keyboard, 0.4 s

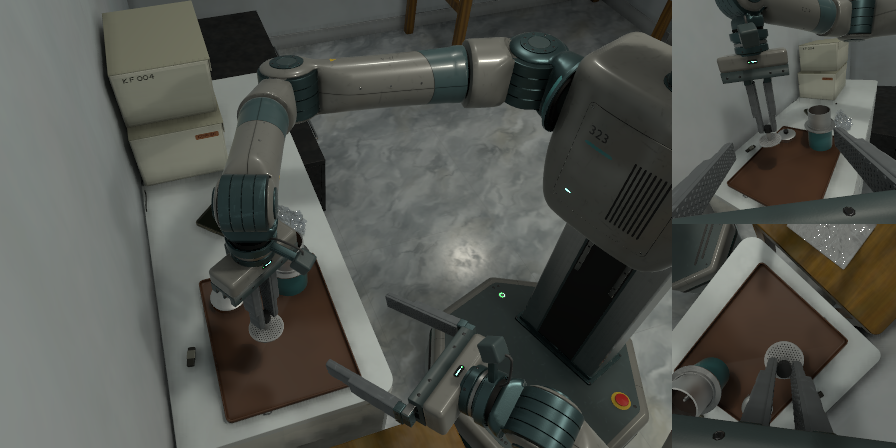R -110 762 473, 0 100 0, -63 0 -78, 19. L 48 695 398, -75 28 61, 63 -1 78, 128. Camera 913, 0 75 66, 100 -1 0

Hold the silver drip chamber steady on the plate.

R> d7 r21 w57 q17 x12 L> a36 f36 w77 e1 j1
